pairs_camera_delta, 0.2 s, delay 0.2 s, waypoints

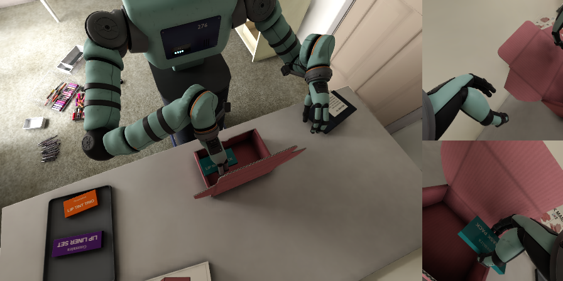R 20 64 576, 0 41 91, 38 84 -38, 46, tips 13 10 104, 18 69 105, 3 69 105. L 279 -47 538, 1 84 55, -1 -55 84, 48, tips 13 -9 104, 18 -70 106, 3 -70 105. Base. Camera 1473, 0 -40 -91

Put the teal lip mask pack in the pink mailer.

R: position x=+60 y=-2 z=+45 rotation rx=+0.2 ry=+0.3 rz=-0.2 grip=-14 thumb thumb_x=+0 thumb_y=+13 thumb_z=-2 index index_x=+0 index_y=-9 index_z=-1 middle middle_x=+0 middle_y=-6 middle_z=-1 | L: rotation rx=+0.1 ry=+0.3 rz=+0.2 grip=-1 thumb thumb_x=+0 thumb_y=+0 thumb_z=+0 index index_x=+0 index_y=+1 index_z=+0 middle middle_x=+0 middle_y=+1 middle_z=+0 | base forward=+0 left=-1 turn_left=+0.0
